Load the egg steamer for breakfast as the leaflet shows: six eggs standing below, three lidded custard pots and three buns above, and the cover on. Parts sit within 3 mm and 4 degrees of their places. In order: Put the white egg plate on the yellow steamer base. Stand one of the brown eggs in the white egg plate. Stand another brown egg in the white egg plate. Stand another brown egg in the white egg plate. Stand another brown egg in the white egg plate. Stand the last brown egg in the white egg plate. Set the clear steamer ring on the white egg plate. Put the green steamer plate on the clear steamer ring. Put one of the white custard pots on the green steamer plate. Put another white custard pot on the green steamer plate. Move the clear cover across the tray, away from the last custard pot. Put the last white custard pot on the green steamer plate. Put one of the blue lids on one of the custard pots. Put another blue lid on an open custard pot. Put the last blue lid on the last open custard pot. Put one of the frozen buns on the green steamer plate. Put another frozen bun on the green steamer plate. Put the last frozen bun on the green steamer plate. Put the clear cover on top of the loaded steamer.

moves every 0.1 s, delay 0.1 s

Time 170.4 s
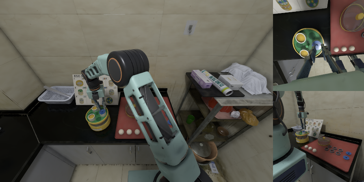C542 R439642366500600501598500518024e496534311

R552508507499500500500
R553512507
R553514507e528492505
R553514506
R553514506
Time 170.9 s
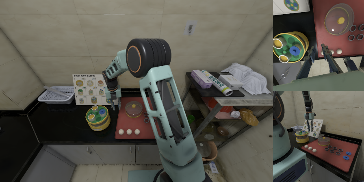C542 R466647370500600500598500518027e510528312

R552515506
R552515507
R553515507
R553516506
R552516506
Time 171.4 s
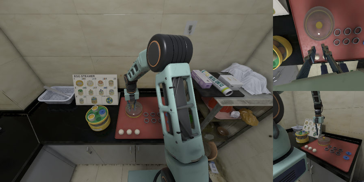C542 R498656374500600500598500518027e526527315

R552516506
R552516507
R551516507
R553516507
R553516506
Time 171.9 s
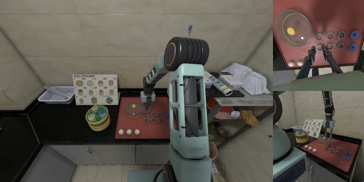C542 R527665378500600500598500518027e540531320

R552515506
R553515507
R551514507
R551514507
R546512505500499500500
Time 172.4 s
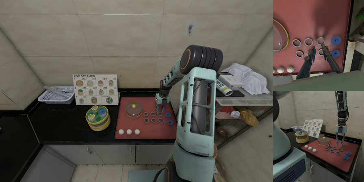C542 R555674381500600500598500518027e555539324

R537509504
R527506504
R518504502
R509502501
hold
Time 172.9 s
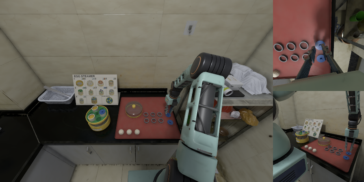C542 R571678383500600500598500519027e563543324

R501500500
hold
hold
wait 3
R501506500
R501512499
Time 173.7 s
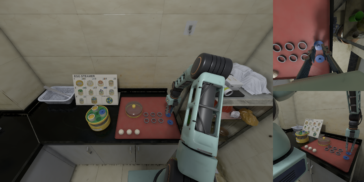C542 R572678383500600500598500519027e563544325

R501513499
R500510500
hold
hold
R500500500
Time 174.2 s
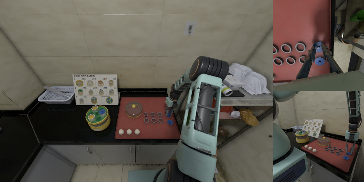C542 R572683383500600500598500519027e564546326

hold
hold
R500500500500500500473
hold
hold
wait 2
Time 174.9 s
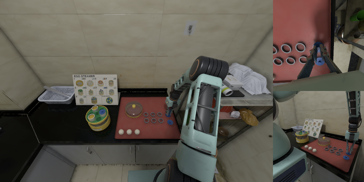C542 R572683383500600500598500519012e564546327

hold
R500497500
R500492500
R498484500
R493476500
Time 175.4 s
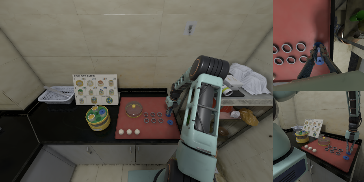C542 R572681383500600500598500519012e563545326

R482471499
R468471498
R457473498
R453476498
R452479498499499500500
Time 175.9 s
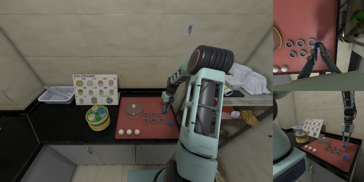C542 R557666382500600500598500519012e552533320

R452481498
R451481499e479490493
R449482498500499500500e480491493
R450483497e479492494
R450484498e477493495
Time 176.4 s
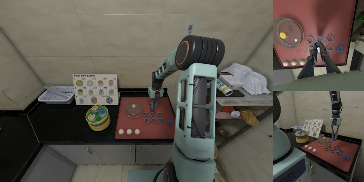C542 R532656381501600500598499521012e542528317

R449485498500499501500
R449486498
R450486498
R449487498500499500500
R448488498
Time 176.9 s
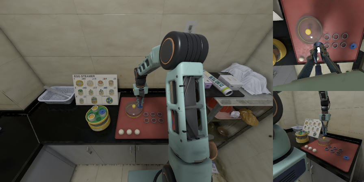C542 R502647380501600500598499522012e527525314

R448489498
R448490498500499501500
R448491498
R448492498500499500500
R447493498
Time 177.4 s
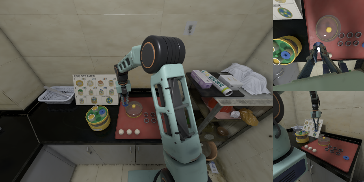C542 R476642379500600500597500523012e516528315

R447495497500499500500
R448496498
R447497498500499501500
R448500498
R447503497501499501500
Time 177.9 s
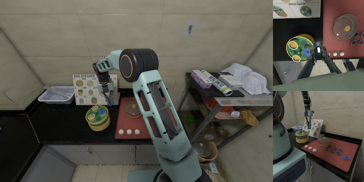C542 R444639377501600499597499525012e497539318

R450506498
R456508498
R465509499500499501500
R474508499
R485506500
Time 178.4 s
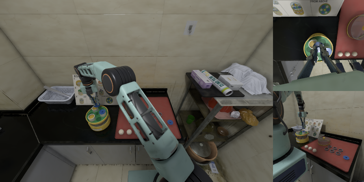C542 R421643376501600499596500527012e483554319

R492503500
R497501500
R499500500
hold
R500500500
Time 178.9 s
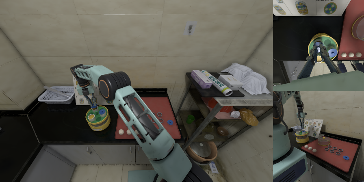C542 R417644376500600500596500527012e482556319

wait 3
R500504500
R500509500
R500511501
R500510501
R500508500
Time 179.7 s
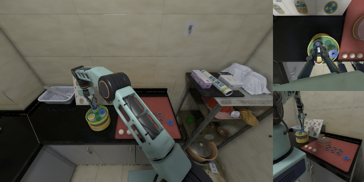C542 R417647376500600500596500527012e481558319

R500506500
R500503500
R500501500
hold
hold
R500501500500500499512
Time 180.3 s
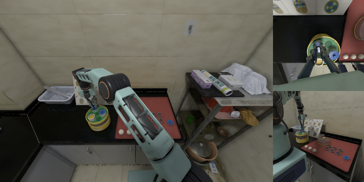C542 R417650376500600500596500527012e481559320

hold
R500501500500500500500
hold
R500496500
R500491500
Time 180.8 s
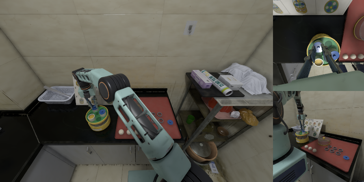C542 R417650376500600500596500526024e481559320

R502486499
R505481499
R516483499500500500503
R532490498
R546497497e533465499
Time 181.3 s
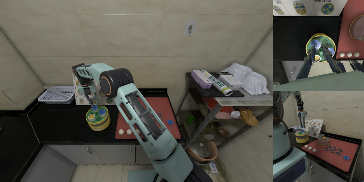C542 R425642376500600500596500527027e487549318

R551501496
R552505496
R553506496
R553507496
R553508496
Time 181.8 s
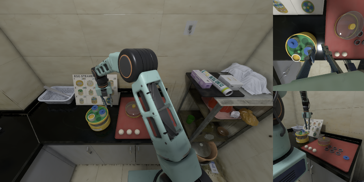C542 R453644373500600500596500527027e505533315

R552510496
R551510496
R551510496
R552511496
R552511496
